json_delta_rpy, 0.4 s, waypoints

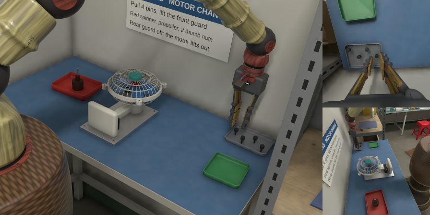R 750 -191 861, -1 2 -100, -19 98 2, 22. Base. Camera -216 -705 1565, 63 56 -54, 70 -71 9

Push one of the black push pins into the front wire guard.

{"arm": {"position": {"x": -0.8, "y": 0.1, "z": -20.6}}}
